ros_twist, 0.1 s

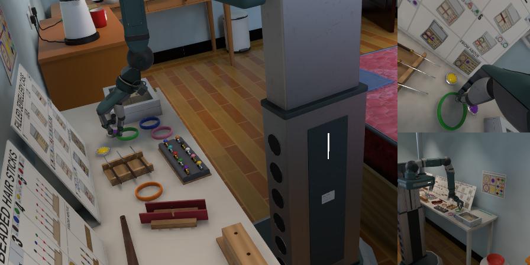R 187 496 40, 0 1 -100, 28 96 1, 0, tips 15 39 125, 16 54 126, 7 44 68. Base. Camera -977 674 615, 83 -31 -47, -42 -90 -14

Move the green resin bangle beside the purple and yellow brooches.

twist: {linear: {x: 0.000, y: 0.003, z: -0.057}, angular: {x: 0.00, y: 0.00, z: 0.00}}
gripper: {position: 0.000}
thumb: {thumb_x: 0.000, thumb_y: 0.000, thumb_z: 0.000}
index: {index_x: 0.000, index_y: 0.000, index_z: 0.000}
middle: {middle_x: 0.000, middle_y: 0.000, middle_z: 0.000}
cmd_vel: {linear: {x: 0.000, y: 0.000}, angular: {z: 0.00}}
